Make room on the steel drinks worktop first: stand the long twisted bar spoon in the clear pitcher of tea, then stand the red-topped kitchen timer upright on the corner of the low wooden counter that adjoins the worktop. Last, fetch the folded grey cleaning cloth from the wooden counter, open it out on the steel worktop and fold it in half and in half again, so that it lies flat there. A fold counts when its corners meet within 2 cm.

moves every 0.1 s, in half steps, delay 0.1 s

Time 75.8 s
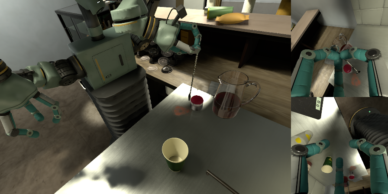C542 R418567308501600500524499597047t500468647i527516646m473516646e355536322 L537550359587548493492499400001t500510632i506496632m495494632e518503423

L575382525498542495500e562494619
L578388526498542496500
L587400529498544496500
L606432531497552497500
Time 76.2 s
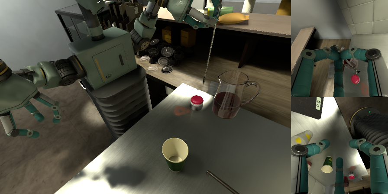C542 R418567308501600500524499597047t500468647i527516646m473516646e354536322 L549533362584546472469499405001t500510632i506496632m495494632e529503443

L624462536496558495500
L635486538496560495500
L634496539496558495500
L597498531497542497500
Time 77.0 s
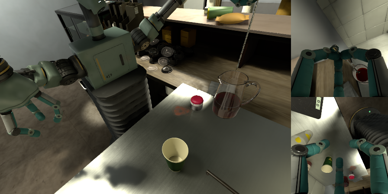C542 R418567309501600500524500597047t500468647i527516646m473516646e354536322 L576529368566543438433498426001t500510632i506496632m495494632e553526469

hold
hold
hold
hold
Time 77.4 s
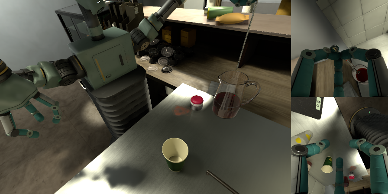C542 R418567308501600500524500597047t500468647i527516646m473516646e354536322 L576529368566543439433498426001t500510632i506496632m495494632e553526469

L499498503
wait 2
L504536498502502504500
L506572495505502506500
L512606492509500509500
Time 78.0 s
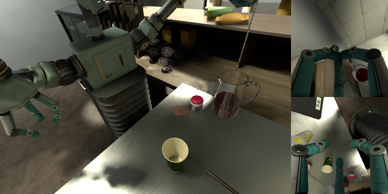C542 R418567308501600500524500597047t500468647i527516646m473516646e354536322 L576533367565544439432497426001t500510632i506496632m495494632e554528469

L514616492509500509500
L513620490509500511500
L511618491509500511500
L511614491509500511500
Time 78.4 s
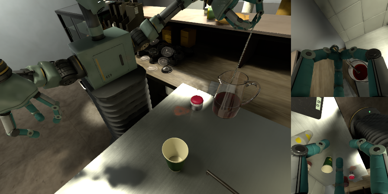C542 R418567308501600500524500597047t500468647i527516646m473516646e354536322 L578552366563551441433497426001t500510632i506496632m495494632e559534468

L513610490509500511500
L515606489510500513500
R499498503 L514602487512500512500
L514596487512500512500e515530476
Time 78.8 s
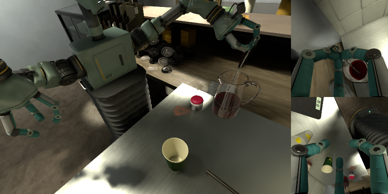C542 R418567308501600500524500597047t500468647i527516646m473516646e354536322 L581570364559558444433497426001t500510632i506496632m495494632e562541465

L513590490511500510500e514526476
L508572494
L504552498504500505500
L500536500
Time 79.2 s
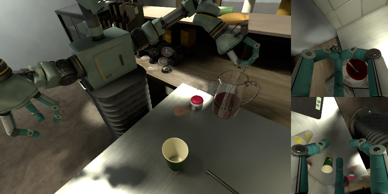C542 R418567308501600500524500597047t500468647i527516646m473516646e354536322 L582583362557563447433498426001t500510632i506496632m495494632e564545462

L499528503
L499518503
hold
hold
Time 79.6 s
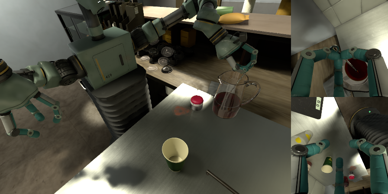C542 R418567308501600500524500597047t500468647i527516646m473516646e354536322 L583586362556564447433498426001t500510632i506496632m495494632e565546462

hold
hold
hold
hold
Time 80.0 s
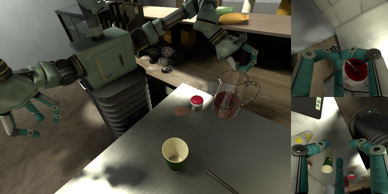C542 R418567308501600500524500597047t500468647i527516646m473516646e354536322 L583587362556564447433498426001t500510632i506496632m495494632e565547462

L496496502
hold
hold
L498496501
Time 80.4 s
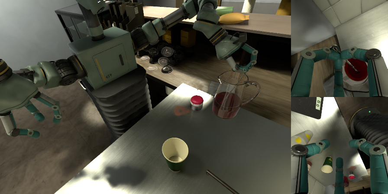C542 R418567308501600500524500597047t500468647i527516646m473516646e354536322 L582586362556564447433498426001t500510632i506496632m495494632e565546462

hold
hold
Lt500487490i484510484m515512484
Lt500496495i494504492m505506492
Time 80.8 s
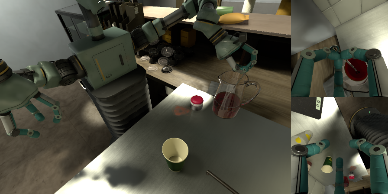C542 R418567308501600500524500597047t500468647i527516646m473516646e354536322 L582586362556564447433498426001t500510632i506496632m495494632e565546462

Lt500507499i507497499m492498499
Lt500511501i512494501m487495501
Lt500512502
Lt500507501m492496502
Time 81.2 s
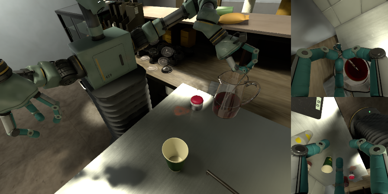C542 R418567308501600500524500597047t500468647i527516646m473516646e354536322 L582586362556564447433498426020t500519633i515491632m486491632e565546462

Lt500502500
hold
hold
hold
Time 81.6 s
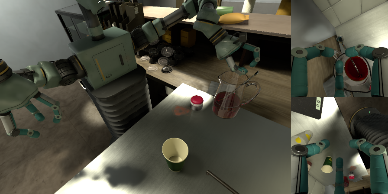C542 R418567308501600500524500597047t500468647i527516646m473516646e354536322 L582586362556564447433498426026t500521633i518490633m482490633e565546462

L493486508
L481464517
L471442528
L465428533
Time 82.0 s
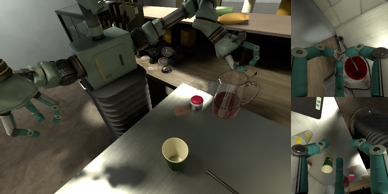C542 R418567308501600500524500597047t500468647i527516646m473516646e354536322 L581583363556564447433498426026t500521633i518490633m482490633e564545463

L459422540
L454416545
L446410551
L439402558
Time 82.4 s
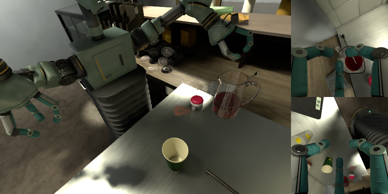C542 R418567308501600500524500597047t500468647i527516646m473516646e354536322 L574570370556564447433498426026t500521633i518490633m482490633e561539468

L432396563e465448540
L429394567e462448541
L440412558500500500500e465454533
L460442538
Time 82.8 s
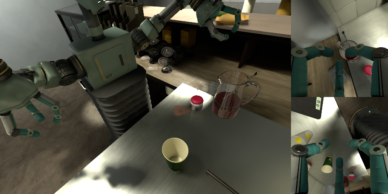C542 R418567308501600500524500597047t500468647i527516646m473516646e354536322 L564554379556563447433498426026t500521633i518490633m482490633e556532475

L480472520
hold
hold
hold
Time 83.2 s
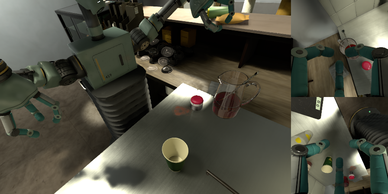C542 R418567308501600500524500597047t500468647i527516646m473516646e355536322 L561551382556564447433498426026t500521633i518490633m482490633e554530476

Lm499500500
Lt500507506i507496506m493496506
Lt500522513i523487514m477487514
Lt500543515i538478515m462478515
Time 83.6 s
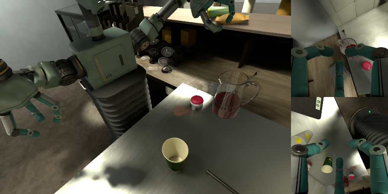C542 R418567308501600500524500597047t500468647i527516646m473516646e355536322 L561551382556564447433498426041t500528639i524486639m476486639e554530476

Lt500548509i545474508m455474508
Lt500539502i531482502m469482502
Lt500523498i519489497m481489497
Lt500510498
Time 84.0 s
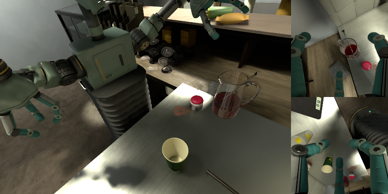C542 R418567308501600500524500597047t500468647i527516646m473516646e355536322 L561551382556564447433498426140t500579648i567461648m433461648e554530476

hold
L496498502503502501500t500495499i498501499m502501499
L489500500516516506500t500485500i490506500m510506500
L479502498532534512500i490506500m510506500
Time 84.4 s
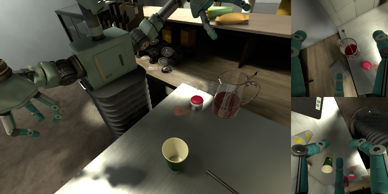C542 R418567308501600500524500597047t500468647i527516646m473516646e355536322 L561551382555565448432499427137t500576647i566462647m434462647e554529476

L472504495547548516500t500490500i490506500m510506500
L469510494553554520500t500494500i490506500m510505500
L468524492556556521500i490506500m510506500
L466544493556556521500t500496500i490506500m510506500
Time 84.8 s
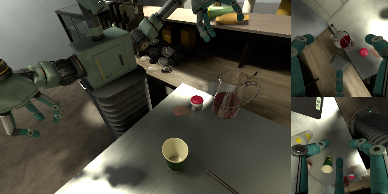C542 R418567308501600500524500597047t500468647i527516646m473516646e355536322 L556554381535583455415508448109t500564647i553469647m446469647e553527472

L466574493553554520500t500495500i490506500m510506500
L466598493550550519500t500493500i490506500m510506500
L469618494545546517500t500492500i496502500m504502500
L472628495540540515500t500491500i496502500m504502500
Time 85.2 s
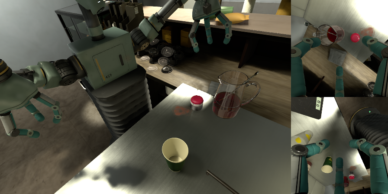C542 R418567308501600500524500597047t500468647i527516646m473516646e355536322 L550568380515595474403509477088t500557647i543475647m457475647e555527463

L473632494535536515500t500491500i497502500m503502500
L474634496533534514500t500491500
L474634496532532512500t500496500i490506499m510506499
L477628497529530511500t500498500i499500500m501501500
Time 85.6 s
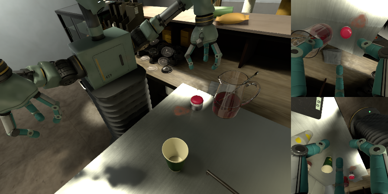C542 R418567308501600500524500597047t500468647i527516646m473516646e354536322 L546589379504600491400504497076t500547647i539478647m461477647e559534453

L481592497521522508500t500499500
L489552500
Li502499500
Lm499499500
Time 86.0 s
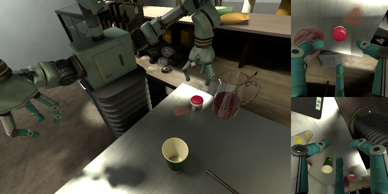C542 R418567308501600500524499597047t500468647i527516646m473516646e354536322 L544601379500600500400500507076t500546647i539477647m461478647e561538447

hold
hold
L498532501e505512491
L498568501
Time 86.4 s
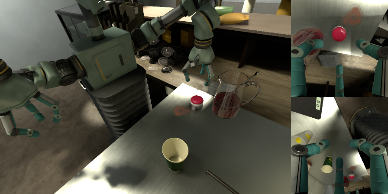C542 R418567308501600500524500597047t500468647i527516646m473516646e354536322 L544602379500600500400500507076t500546647i540477647m460477647e561538447

L499598503
L499608503
L500606504
L498600505
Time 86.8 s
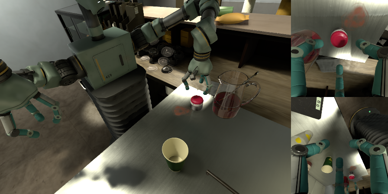C542 R418567308501600500524499597047t500468647i527516646m473516646e354536322 L544618379500600500400500507076t500546647i540477647m460477647e564546445

L497588503
L497576503
L499568503
L499564503
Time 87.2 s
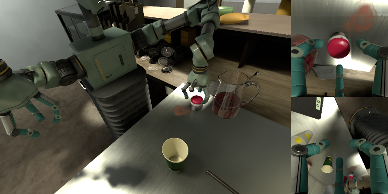C542 R418567308501600500524500597047t500468647i527516646m473516646e354536322 L544631379500600500400500507076t500546647i540477647m460477647e566553443

L499564503
L499560503
L499544503
hold
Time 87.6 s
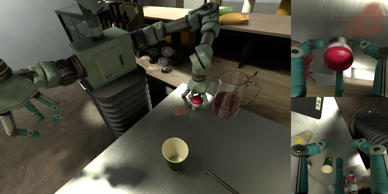C542 R418567308501600500524500597047t500468647i527516646m473516646e354536322 L544641379500600500400500507076t500546647i540477647m460477647e567559441

hold
Lt500496500i496502500m504502500
Lt500495500
Lt500495500i496503500m504503500
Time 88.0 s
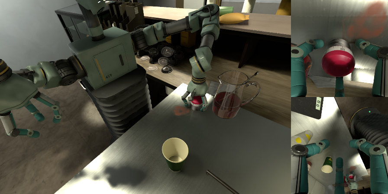C542 R418567308501600500524500597047t500468647i527516646m473516646e354536322 L544642379500600500400500507071t500544647i538478647m462478647e567559441

Lt500494500i496503500m504503500
Lt500494500i496503500m505503500
Lt500494500i495502500
Lt500494500i495502500m505502500
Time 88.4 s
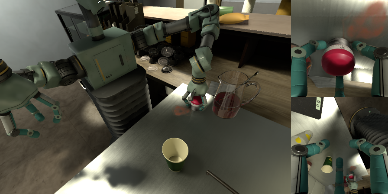C542 R418567308501600500524500597047t500468647i527516646m473516646e354536322 L544642379500600500400500507061t500537647i534481647m466481647e567559441

Lt500494500i499500500m500500499
Lt500498499i498501499m502501499
Lt500495498i493504498m508504498
Lt500491497i487508496m514508496
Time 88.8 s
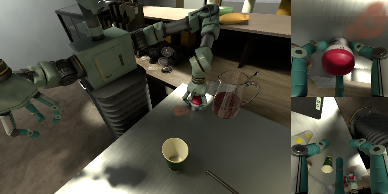C542 R418567308501600500524500597047t500468647i527516646m473516646e354536322 L544643379500600500400500507059t500534647i533481647m466481647e567559441

Lt500488496i484510495m517509495
Li484509495
Lm515508496
hold
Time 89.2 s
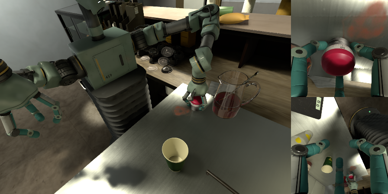C542 R418567308501600500524500597047t500468647i527516646m473516646e354536322 L544643379500600500400500507056t500533646i533482646m467481646e567559441

Li484508495
hold
hold
L498472501
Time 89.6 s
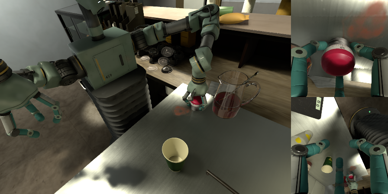C542 R418567308501600500524500597047t500468647i527516646m473516646e354536322 L544643379500600500400500507056t500533646i532481646m467481646e567559441

L498446501
L498424501
L499414503
L499412507e487450515
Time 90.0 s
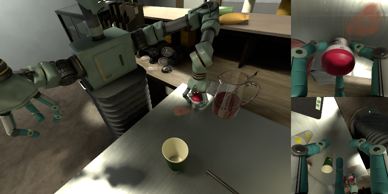C542 R418567308501600500524500597047t500468647i527516646m473516646e354536322 L544634379500600500400500507056t500533646i532481646m467481646e566555443

L499414512e486450517
L499434512
hold
hold
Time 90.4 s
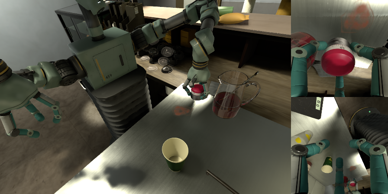C542 R418567308501600500524500597047t500468647i527516646m473516646e354536322 L544623380500600500400500507056t500533646i532481646m467481646e565548446

hold
hold
hold
L513496544500492500500
